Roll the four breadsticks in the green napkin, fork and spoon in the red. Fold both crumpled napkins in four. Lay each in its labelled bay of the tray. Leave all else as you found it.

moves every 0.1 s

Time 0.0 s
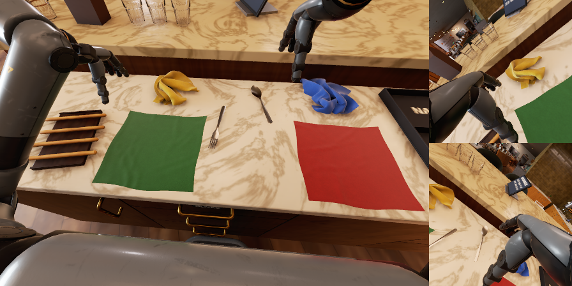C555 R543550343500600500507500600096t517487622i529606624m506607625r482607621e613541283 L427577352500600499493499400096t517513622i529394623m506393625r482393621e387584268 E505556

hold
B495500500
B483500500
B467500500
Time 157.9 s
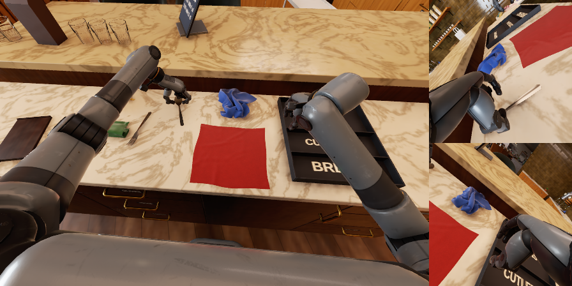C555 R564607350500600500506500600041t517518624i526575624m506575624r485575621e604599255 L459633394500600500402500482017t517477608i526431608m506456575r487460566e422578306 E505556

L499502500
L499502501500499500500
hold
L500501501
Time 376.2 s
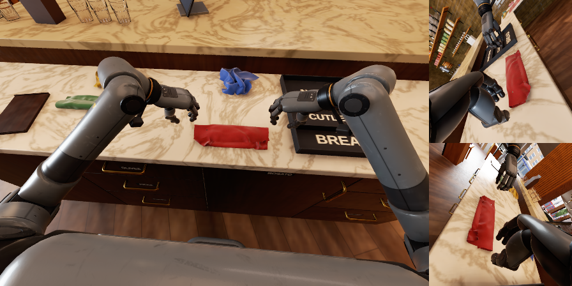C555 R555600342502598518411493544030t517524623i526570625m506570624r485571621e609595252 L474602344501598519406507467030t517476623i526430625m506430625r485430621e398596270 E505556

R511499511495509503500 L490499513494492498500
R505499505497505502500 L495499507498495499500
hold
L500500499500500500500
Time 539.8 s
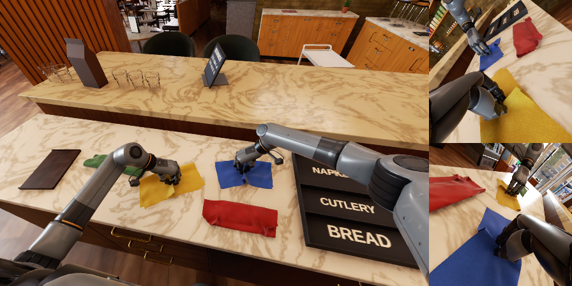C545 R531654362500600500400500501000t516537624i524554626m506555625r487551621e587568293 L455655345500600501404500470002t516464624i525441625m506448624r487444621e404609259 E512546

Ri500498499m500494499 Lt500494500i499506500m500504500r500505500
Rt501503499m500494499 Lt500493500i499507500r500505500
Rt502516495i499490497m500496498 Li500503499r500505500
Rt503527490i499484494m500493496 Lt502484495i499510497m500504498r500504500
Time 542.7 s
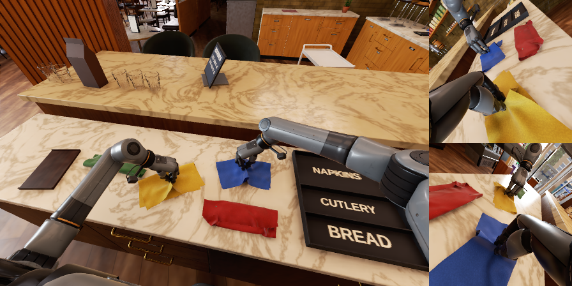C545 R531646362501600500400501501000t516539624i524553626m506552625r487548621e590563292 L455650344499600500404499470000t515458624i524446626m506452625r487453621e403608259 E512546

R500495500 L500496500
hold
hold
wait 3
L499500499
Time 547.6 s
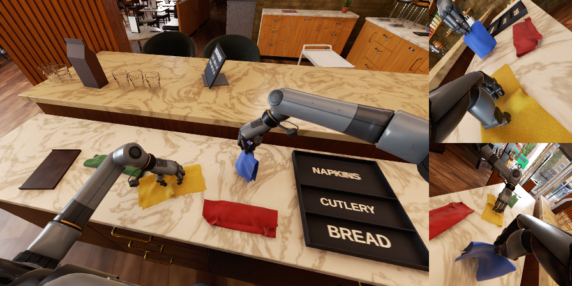C545 R531619362501600500400501501000t516540624i524553626m506552625r487548621e596549290 L455655345500600501404500471041t517482624i526424625m506424625r485423621e404609259 E512546

R500494501 Li501494501
R500495501
hold
hold
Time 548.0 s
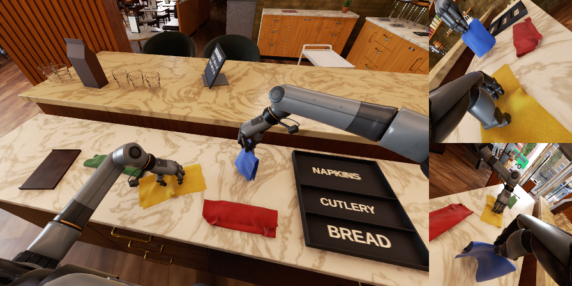C545 R531617362501600500400501501000t516540624i524553626m506552625r487548621e596548290 L455655345500600501404500471043t517483624i526422625m506424625r485423621e404609259 E512546

Li500497500
hold
Li500498500
hold
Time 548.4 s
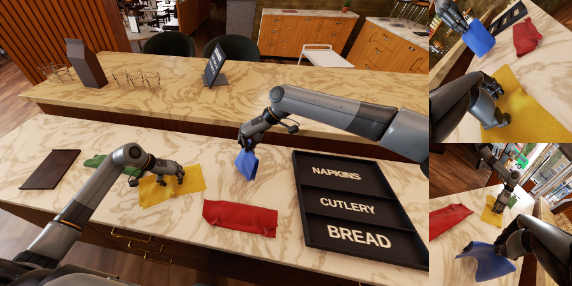C545 R531617362501600500400501501000t516540624i524553626m506552625r487548621e596548290 L455655345500600501404500471043t517483624i526422625m506424625r485423621e404609259 E512546

hold
Li500498500
Lm500500499
Li500499500
Lm500499500
hold
hold
Li500499500
hold
hold
Li500500501
hold
hold
hold
Li500501500
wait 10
Li500500499
hold
hold
Li500501500
hold
hold
Lt500502500i500500501m500499501r500498500
Lt500508500i501493501m500492501r499493500
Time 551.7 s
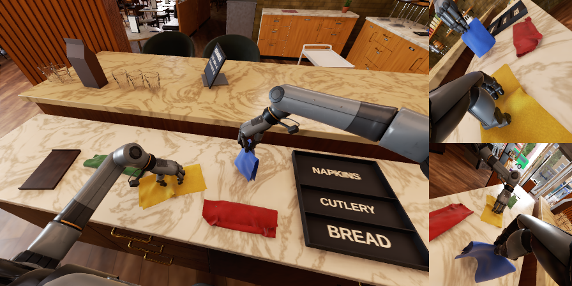C545 R531617362501600500400501501000t516540624i524553626m506552625r487548621e596548290 L455655345500600501404500470043t517483624i526423624m506423624r485423621e404609259 E512546

Lt500510500i501491501m500490501
Lt500506500i501491500m500490500
Li501492500m500492500r500498500
hold
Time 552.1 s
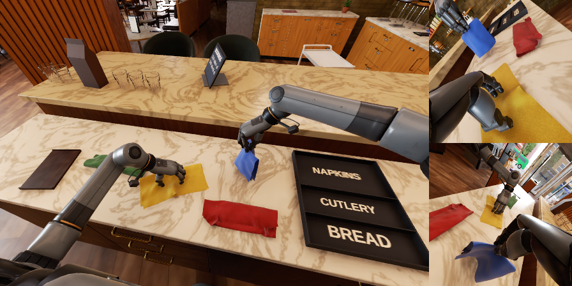C545 R531617362501600500400501501000t516540624i524553626m506552625r487548621e597548290 L455655345500600501404500470059t517491624i527416625m506415624r484417621e404609259 E512546

hold
Li500497500m500496500
Lt500495500i500501500m500501500r500503500
Lt500491500i500505500m500503500
Lt501488499i499507500m500505500
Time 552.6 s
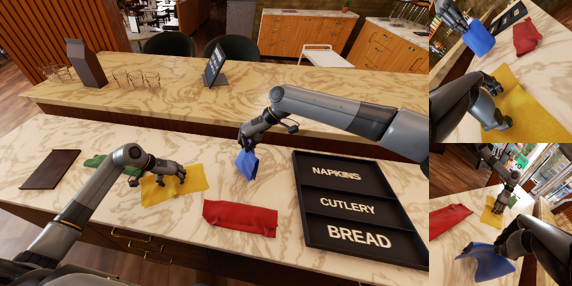C545 R531617362501600500400501501000t516540624i524553626m506552625r487548621e596548290 L455655345500600501404500470057t517487624i527415625m506413624r484418621e404609259 E512546

Lr500502500
Lt500496499m500504500r500504500
Li500505500m500504500r500505500
Lt499502500
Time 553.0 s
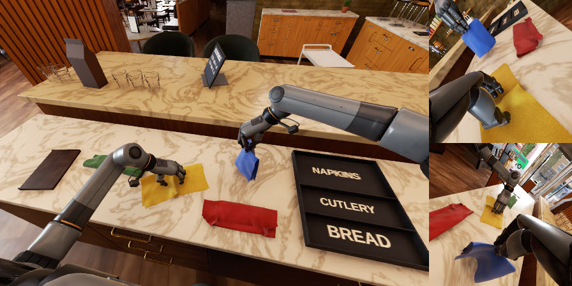C545 R531617362501600500400501501000t516540624i524553626m506552625r487548621e596548290 L455655345500600501404500470045t517480623i527418625m506418624r485422621e404609259 E512546

Li500503500r500503500
Lt500502501i500503500
Lt500508501i500499500m500498500r499493500
Lt500509500i500497500m500496500r499491500
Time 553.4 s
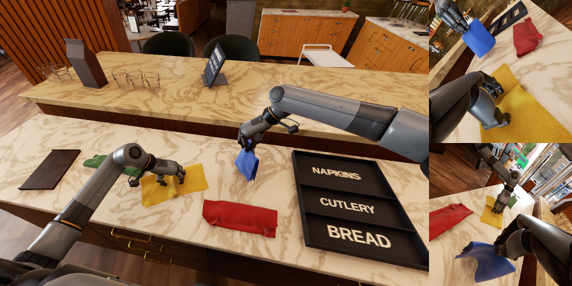C545 R531617362501600500400501501000t516540624i524553626m506552625r487548621e596548290 L455655345500600501404500470048t517483624i527419625m506419624r485423621e404609259 E512546

Lt500508500i500496500
Lt500506500m500496500
Lt500502500
Lm500498501
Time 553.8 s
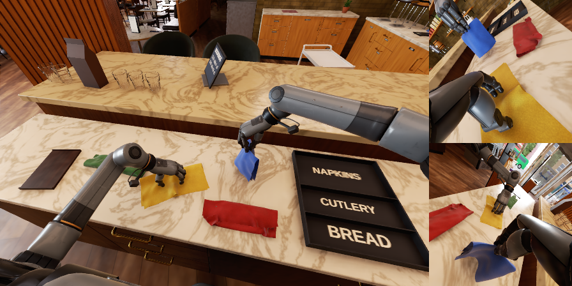C545 R531617362501600500400501501000t516540624i524553626m506552625r487548621e597548290 L455655345500600501404500470059t517491624i527416624m506415624r484416621e404609259 E512546

hold
hold
hold
hold
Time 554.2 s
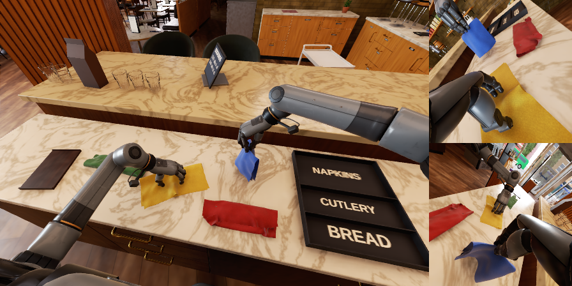C545 R531617362501600500400501501000t516540624i524553626m506552625r487548621e596548290 L455655345500600501404500470059t517491623i527416625m506415624r484416621e404609259 E512546

hold
Lm500500501
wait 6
Li500499501
hold
hold
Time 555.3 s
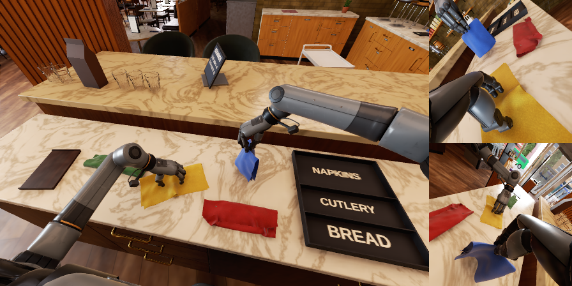C545 R531617362501600500400501501000t516540624i524553626m506552625r487548621e596548290 L455655345500600501404500470058t517491623i527416625m506416625r484416621e404609259 E512546

Li500499500
Lm500499500
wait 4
Li500499499
hold
hold
hold
L500502499
L500500500i500500501
L500498500
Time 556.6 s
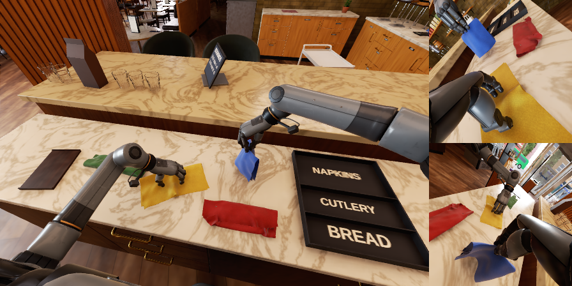C545 R531617362501600500400501501000t516540624i524553626m506552625r487548621e596548290 L455655345500600501404500470059t517491623i527415624m506416625r484416621e404609259 E512546

L500496500
L500495500i500501500
L500495500m500501500
L500497499
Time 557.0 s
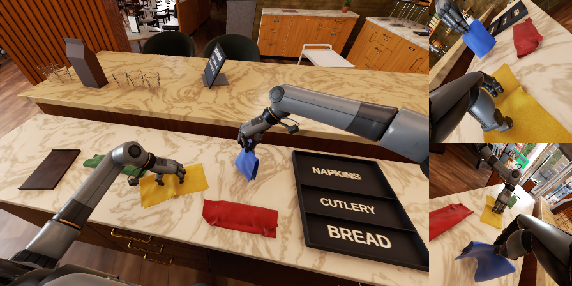C545 R531617362501600500400501501000t516540624i524553626m506552625r487548621e596548290 L455654344499600500404499470059t517491623i527416625m506415625r484416621e403608259 E512546

hold
hold
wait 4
L500500500500500499500t500496500i500504500m500504500r500504500
L501500501t500493500i500503500m500502499
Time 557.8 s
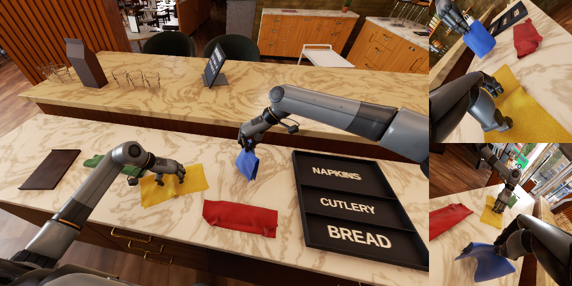C545 R531617362501600500400501501000t516540624i524553626m506552625r487548621e596548290 L455653344500600500404500470057t517490623i527417625m506417625r484416621e403608259 E512546

L501500501500500498500t500498500i500501500m500502500r500502500
L502500501501500497500t500496500i500502500m500502500r500501500
L502500500501500497500t501489499i499507499m500505499
L502500500501500497500t500498500i500502500m500501500e504505497
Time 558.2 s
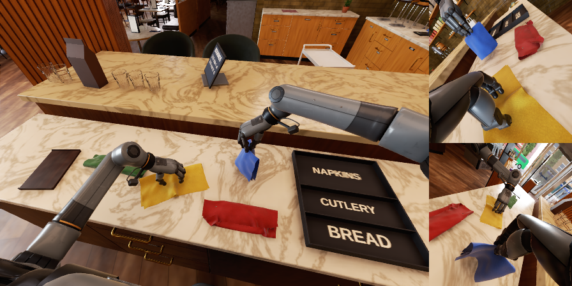C545 R531617362501600500400501501000t516540624i524553626m506552625r487548621e596548290 L456653345503600501405503470046t517483623i526421625m506420624r484419621e404609258 E512546

L502500500501500498500t500503500i500499500
L501500500
L501499501500500499500
hold
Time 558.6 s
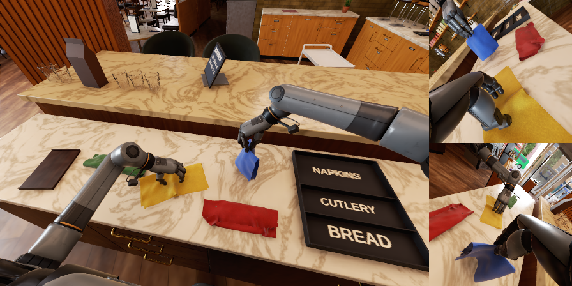C545 R531616362501600500400501501000t516540624i524553626m506552625r487548621e596548290 L456653345505600502405506471049t517486623i527420625m506420625r484419621e405610258 E512546

L500500500
hold
hold
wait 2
L500501500
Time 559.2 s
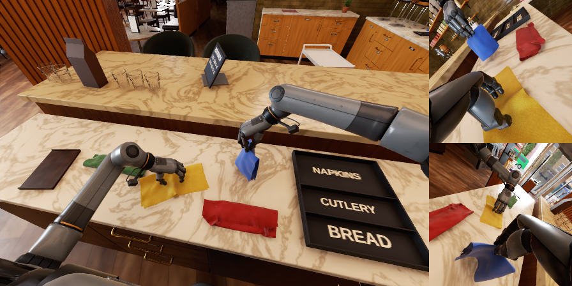C545 R531616362501600500400501501000t516540624i524553626m506552625r487548621e596548290 L456653345506600502405506470049t517486623i527420625m506420625r484419621e405610258 E512546

L500503500
L500504500
L500505499
L500506499
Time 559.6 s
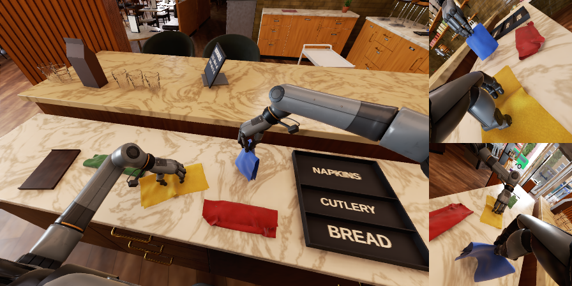C545 R531616362501600500400501501000t516540624i524553626m506552625r487548621e596548290 L456654345506600502405506470049t517486623i527420625m506420625r484419621e405610258 E512546

L500506500
L500507500
L500508500
hold
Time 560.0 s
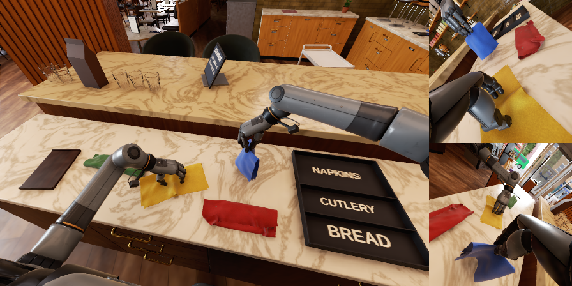C545 R531616362501600500400501501000t516540624i524553626m506552625r487548621e596548291 L456655346505600502405505470050t516487623i527420625m506420625r484419621e405610259 E512546

L499508500
Lt500500501
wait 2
Lt501499501i500501500m500501500
Lt500494500i499506500m500506500r501506500
Lt500488500i499512500m500512500r501512500
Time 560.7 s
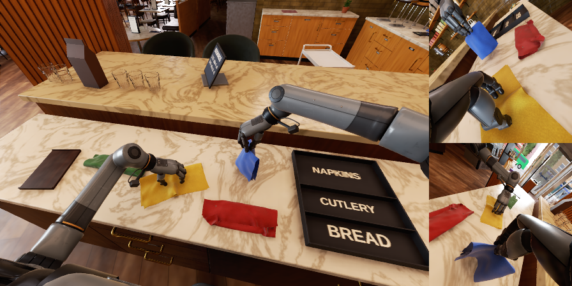C545 R531616362501600500400501501000t516540624i524553626m506552625r487548621e596548291 L456655346504600502405505470048t517487624i526422625m506422625r485421621e405610259 E512546

Li499512500m500512500r501512500
Lt501500500i499506500m500505500r500505500
Lt501499500r501506500
Lt502487498i499507498m500503499r501507500
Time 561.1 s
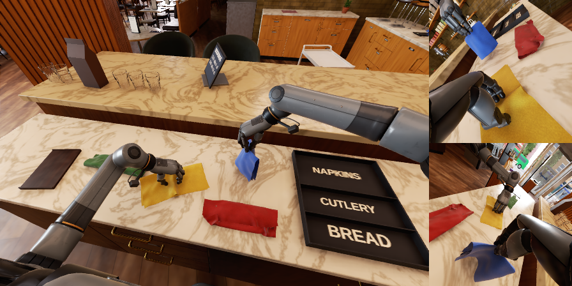C545 R531616362501600500400501501000t516540624i524553626m506552625r487548621e597548291 L456655346504600502405505470034t516483624i525433625m506432625r485431621e405610259 E512546

Lt502475495i499512497m500507498
Lt503468492i499515495m500509497
Lt503475492i499512496m500508497r500503500
Lt502490497i499507498m500506499r500504500
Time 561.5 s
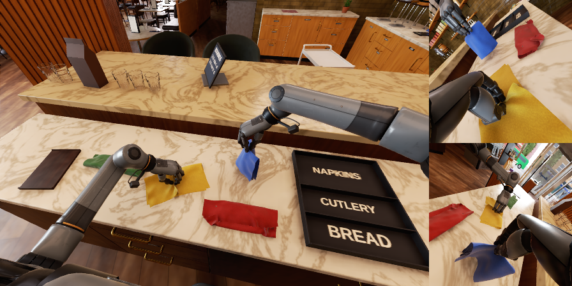C545 R531616362501600500400501501000t516540624i524553626m506552625r487548621e597548290 L457656345505600502405506470002t518460619i524444621m506440622r486438621e406610258 E512546

Lt501498500i500504500m500503501r500505500
Lt500502502i500502501r500504500
Lt500503502i500501501m500501501r500504500
Lt500504502i500500501r500504500
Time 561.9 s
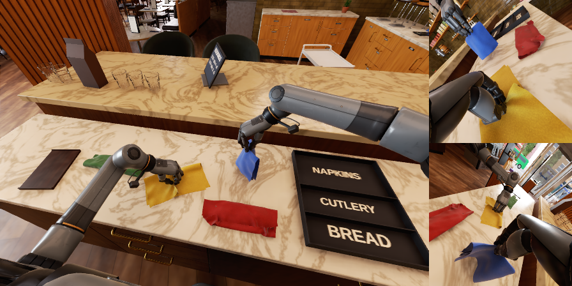C545 R531616362501600500400501501000t516540624i524553626m506552625r487548621e596548290 L456656345506600502405506470001t518462620i524445623m506442623r487444621e406610258 E512546

Lt500506502m500501501r500504500
Li500499501
Lt499506502
Lt499506502
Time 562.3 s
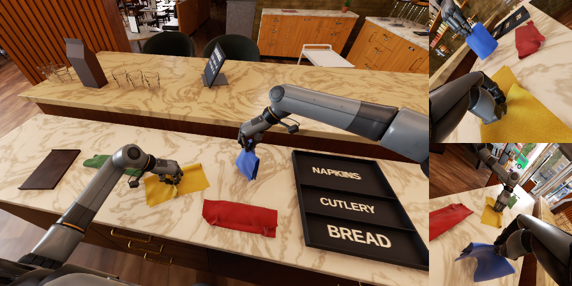C545 R531616362501600500400501501000t516540624i524553626m506552625r487548621e596548290 L457655346506600502405506470002t518463621i524445623m506443624r487447621e406610258 E512546

Lr500501500
Lt499506502
hold
Lt499507502i500498501
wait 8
Lt499508502i500497501m500499501r500499500
Lt499514503i501489502m500490502r499491501
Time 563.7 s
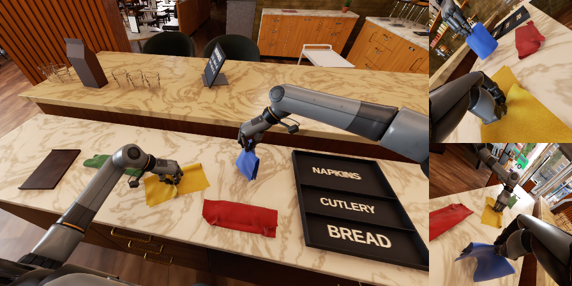C545 R531616362501600500400501501000t516540624i524553626m506552625r487548621e596548290 L457655346506600502405506470003t517464621i524445624m506443624r487447621e406610258 E512546

L498506499500500501500t499522503i502478502m500484501r498480501
Lt500525502i502474501m500480500r498476500
L498507499499500501500t500525501i502478499m500484499r498478499
Lt500524500m500488499
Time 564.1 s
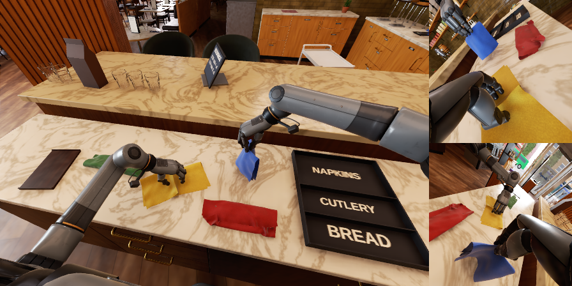C545 R531616362501600500400501501000t516540624i524553626m506552625r487548621e596548290 L457655346505600502405505470044t517480623i527418625m506422624r485421622e405610259 E512546

L497507500499500501500t500521500i500497500
Lt500519500i500501500m500497500
Lt500515500
Lt500506500r500501500
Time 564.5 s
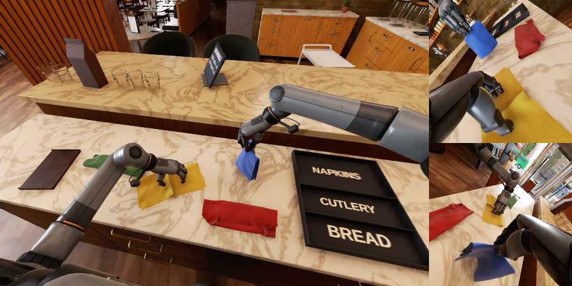C545 R531616362501600500400501501000t516540624i524553626m506552625r487548621e596548290 L457655346503600502405504470063t517496623i527417624m506417624r484417621e405610259 E512546

L498506499500500500500t500492501i500502500m500502500r500505500
Lt501481500i500506500m500504500
Lt501474498i499510499m500506499
L499506500499500499500t501478498r500502500
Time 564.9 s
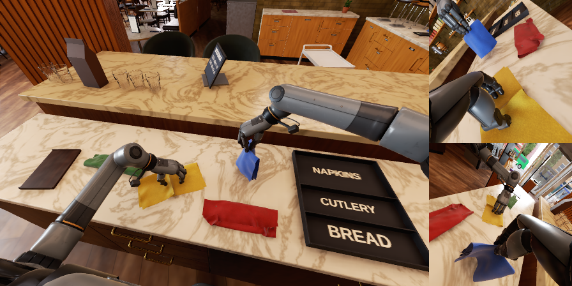C545 R531616362501600500400501501000t516540624i524553626m506552625r487548621e597548290 L456655346502600502405502470041t516481623i526425624m506422624r485422621e405610259 E512546

L500506500t501504501i501494501m500496501r500495500
R502501501 L502505500t501514502i501491501
L501505500500501500500t501518502i501490501m500495501
Lt501517501
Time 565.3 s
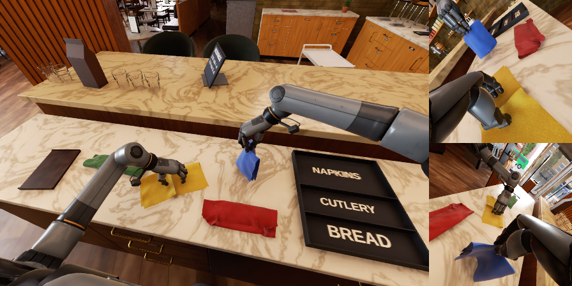C545 R531616362501600500400501501000t516540624i524553626m506552625r487548621e596548290 L457655346502600501404502471053t517486624i527416625m506417625r484417621e405610260 E511546

R497500501 Lt500514500i500499500
L496506499i500501500
Lt500507499
hold
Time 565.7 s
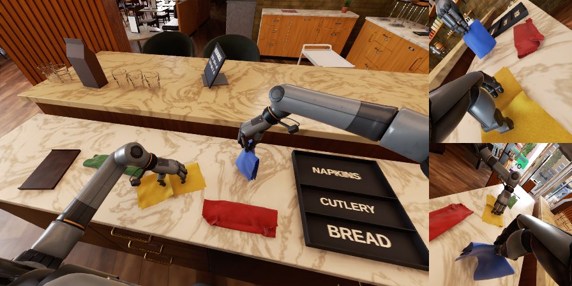C545 R531616362501600500400501501000t516540624i524553626m506552625r487548621e596548290 L457655345502600501404502471061t517494624i527416625m506417625r484417621e405609260 E512546

Lt500503500i500501500
hold
Lt500501500
Lt501500500
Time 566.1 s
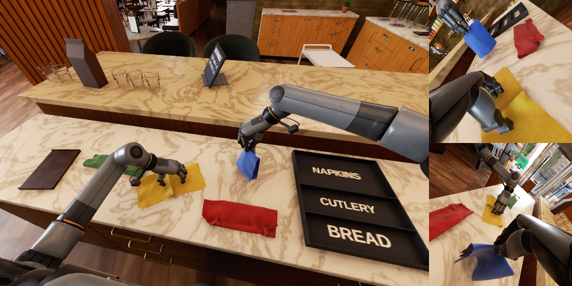C545 R531616362501600500400501501000t516540624i524553626m506552625r487548621e596548290 L456655345502600501404502471061t517494623i527417625m506417625r484417621e405609260 E512546

Lt501499500
Lt501498500
Lt500497500i500501499
hold
Lt500496501
Lt501496500
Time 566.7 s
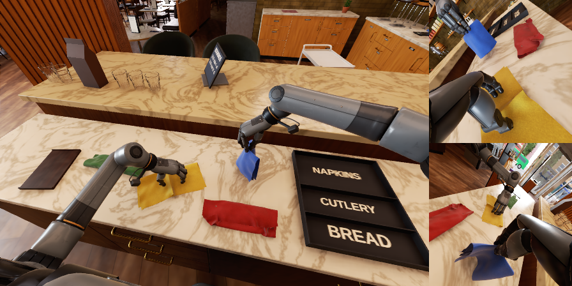C545 R531616362501600500400501501000t516540624i524553626m506552625r487548621e596548290 L456655345501600501404502471059t517492624i527418624m506416625r484417621e405609260 E512546

Lt501495501i500499501
Lt501495500
hold
Lt501495500
Lt501494500
Lm500501500
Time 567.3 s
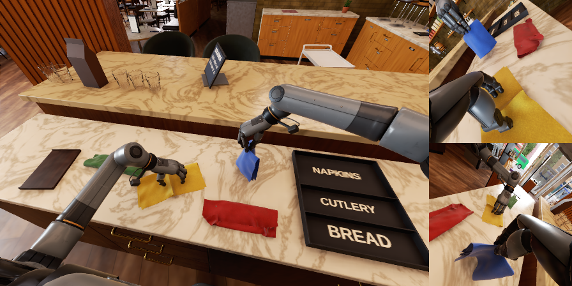C545 R531616362501600500400501501000t516540624i524553626m506552625r487548621e596548290 L456655345501600501404502471058t517491624i527417625m506416625r484417621e405609260 E512546

hold
Lt500494500
hold
Lt501493500
Li500500499
Lt501494500
L500505500t500497500r500502500
L500503500t500493500i500503501m500502500r501506500
L500500500t501488499i500506500m500504499
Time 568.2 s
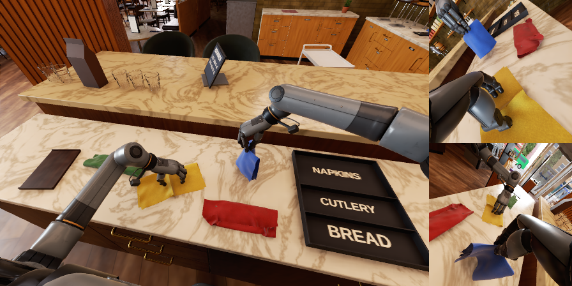C545 R531616362501600500400501501000t516540624i524553626m506552625r487548621e596548290 L456655345501600501404502471053t516488623i527418625m506418625r485421621e405609259 E512546

L500497500t501486499i499507500
L500494500i500506500m500504500r500504500
L500493499t499508501i500497501m500499501r500496500
L499495499t499511501
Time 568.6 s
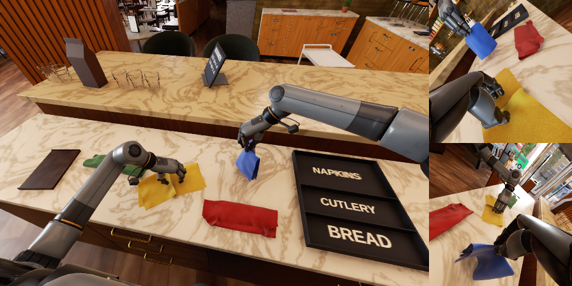C545 R531616362501600500400501501000t516540624i524553626m506552625r487548621e596548290 L456653345502600501404502471039t517478623i526424625m506421624r485423621e404609259 E512546

L496498501i500495500
L496500501
hold
hold
